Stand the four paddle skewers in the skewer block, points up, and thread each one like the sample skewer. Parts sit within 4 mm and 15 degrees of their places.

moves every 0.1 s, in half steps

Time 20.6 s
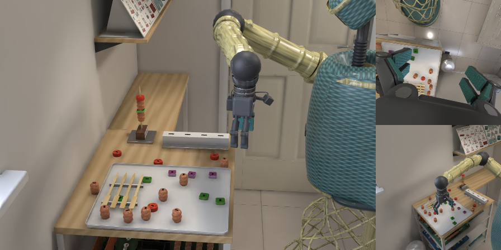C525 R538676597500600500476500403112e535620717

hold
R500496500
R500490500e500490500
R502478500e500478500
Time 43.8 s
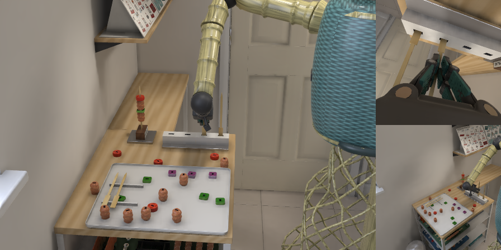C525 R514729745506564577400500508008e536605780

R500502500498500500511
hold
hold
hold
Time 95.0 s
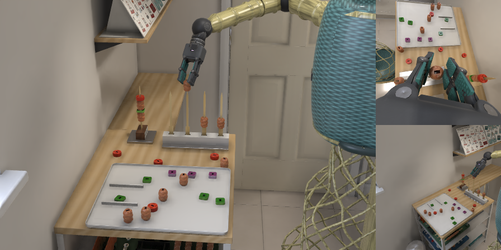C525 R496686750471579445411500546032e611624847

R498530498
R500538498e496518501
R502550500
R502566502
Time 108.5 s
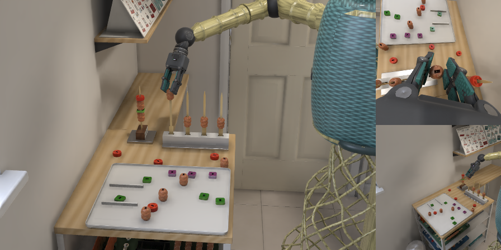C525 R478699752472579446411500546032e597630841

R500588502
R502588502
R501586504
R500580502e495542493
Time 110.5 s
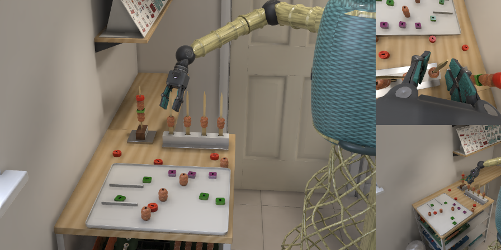C525 R478713753471579446411500546047e596637840

R494402475
R487424449500498500500
R481466422500492500500
R475506403500484498500
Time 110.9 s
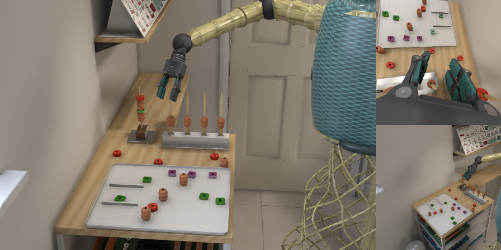C525 R475701740474579445410500543047e590630838

R472532397500482498500e421528453
R473542399500484500500
R475550403500484502500
R476554405500486502500
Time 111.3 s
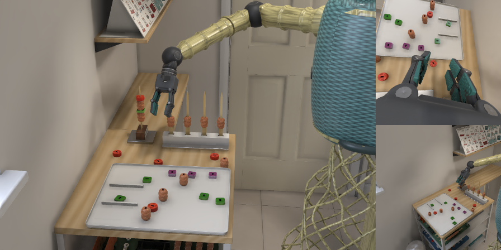C525 R470710719481579442405500531047e574636827

R476556407500488500500
R476558409500488500500
R476560409498488502500
R478560408498488502500
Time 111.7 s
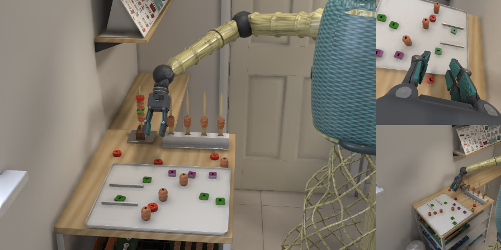C525 R464723699487579440402500521047e559644813

R479560410500488500500
R477560411500488500500
R477558413500488502500
R480554420500490502500
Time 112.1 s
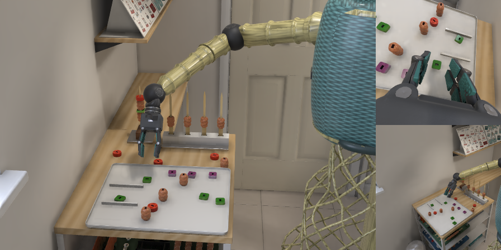C525 R460736680493579439401500512047e548654796

R484540440500492502500
R489528459500494502500
R495512481
hold
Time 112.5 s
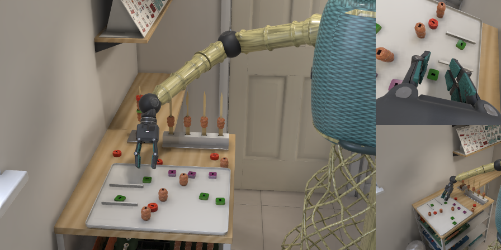C525 R458741672495579439400500508047e543659787

hold
hold
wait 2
R500500502
hold
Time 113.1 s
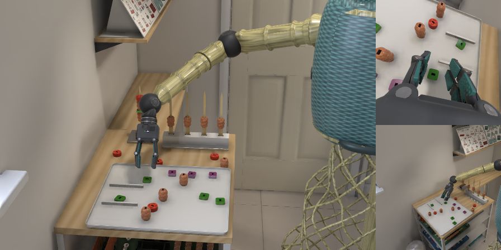C525 R458741672494579439400500508047e543659787

hold
hold
R500518500
R500536500
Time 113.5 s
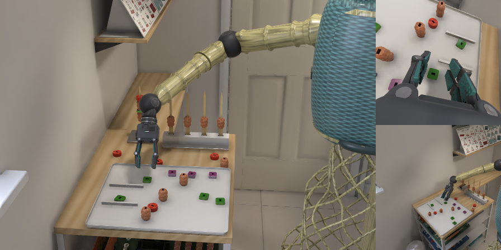C525 R458742673494579439400499508047e543660787

R500548500500502498500
R500548500
R502538500
R502526500
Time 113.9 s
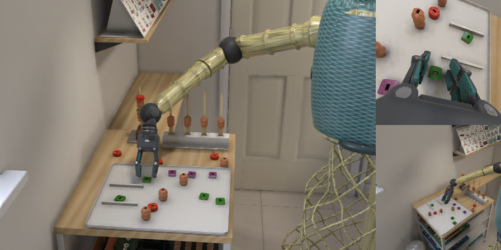C525 R458752673495579438400501509047e544666784

R498512500
hold
hold
R502500500502500500476
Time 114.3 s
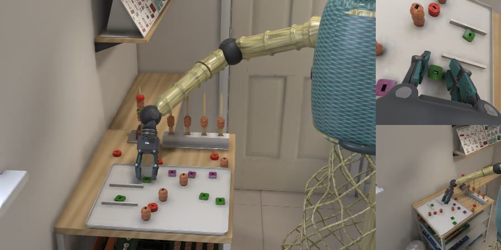C525 R458754673495579438400500509047e544667784

hold
hold
hold
hold
hold
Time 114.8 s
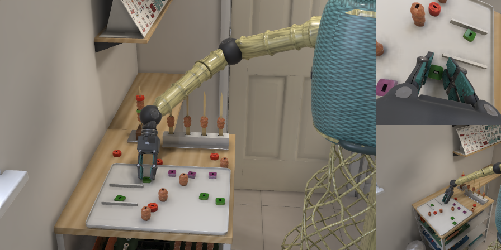C525 R458754673495579439400501509033e544666784

R505472507
R513446518
R526430536
R543428549
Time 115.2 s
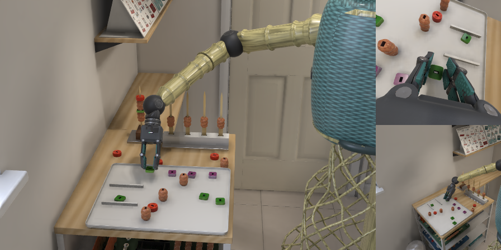C525 R462743678494579439400500510033e546660791

R547426559
R549428561
R549430561
R549430563
